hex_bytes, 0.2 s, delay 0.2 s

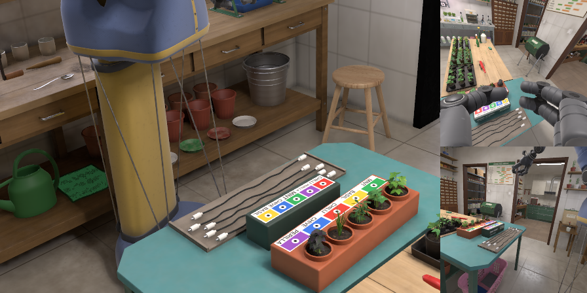R 12 483 1695, 14 50 -86, -97 -11 -23, 21, tips 0 -23 158, 15 21 160, -15 21 160. Base. Camera 1878, -3 47 88, 100 7 0

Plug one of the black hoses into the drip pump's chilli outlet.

7D27E681A80C7D6846DBC800800800800800800800800800800800800
